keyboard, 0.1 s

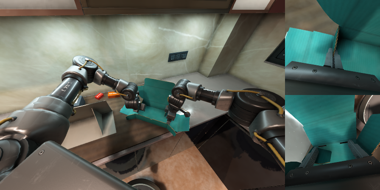R 190 569 397, 1 99 14, -38 14 -92, 91. L -15 574 492, 20 83 52, 93 0 -36, 3. Base. Head 22 42. Camera 614, 0 67 75, 100 0 0

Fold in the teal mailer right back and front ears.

R> d1 r17 s4 L> a1 f1 x3
